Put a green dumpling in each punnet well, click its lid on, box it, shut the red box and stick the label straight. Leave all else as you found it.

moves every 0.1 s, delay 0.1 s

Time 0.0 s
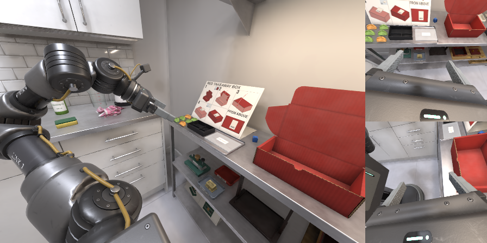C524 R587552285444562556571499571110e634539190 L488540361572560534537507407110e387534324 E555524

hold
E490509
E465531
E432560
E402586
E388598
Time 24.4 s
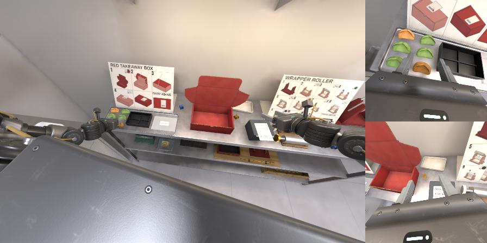C557 R608627344483557580598500521063e653581235 L397668364508564576599500490061e356573293 E517557

L502511507500495500500
L503514511
L502513514
L504509511
L507505506
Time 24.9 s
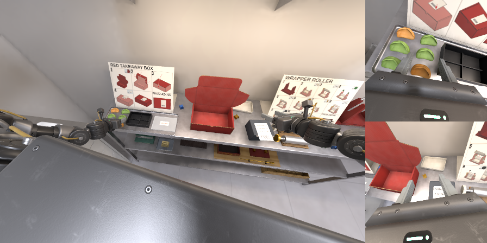C557 R608627344483558580598500521063e653581234 L397673368504564577600500494064e358578295 E517557

hold
L502500501
L497501502
L494503504
L494505506
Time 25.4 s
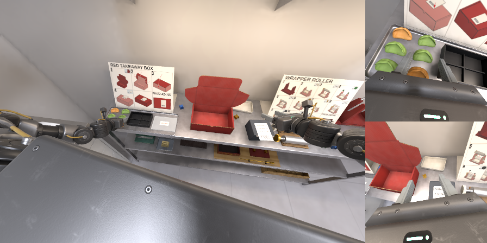C557 R608627344483557580598500521063e653581235 L399674370504564577600500494064e360580296 E517557

L496507509
L498509510
L500509510
L501506507
hold
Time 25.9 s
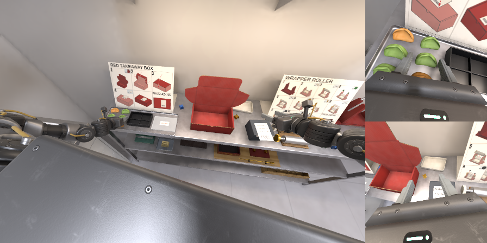C557 R608627344483558580598500521063e653581234 L397678374504564577600500494064e361583297 E517557

hold
L500499499500500500497
hold
L500500500500500500497
hold
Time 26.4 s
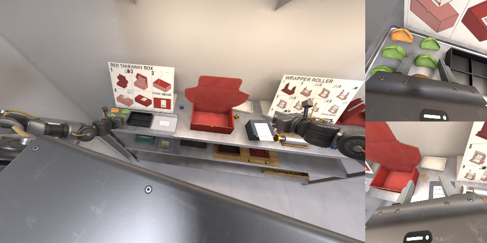C557 R608627344483558580598500521063e653581235 L397678375504564577600500494061e362584298 E517557

L500500500500500500497
hold
hold
L500500500500500500497
hold
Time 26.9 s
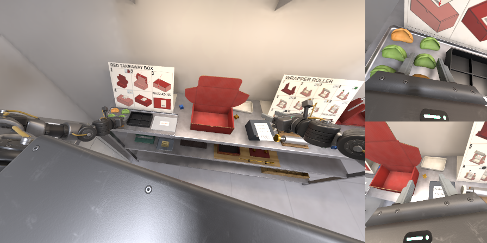C557 R608627344483558580598500521063e653581235 L397678375504564577600500494055e362584298 E517557

hold
L500500500500500500497
hold
hold
L500500500500500500497
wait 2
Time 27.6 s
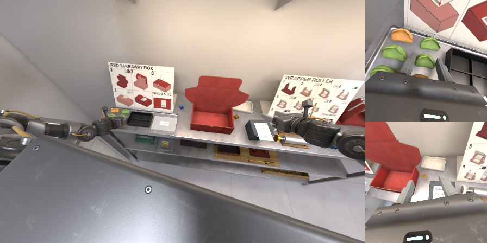C557 R608627344483558580598500521063e653581235 L397679375504564577600500494050e362584298 E517557

L500497500
L500494500500500500497
L500485500500500500496
L500475500500500500508
L509472501498501500508
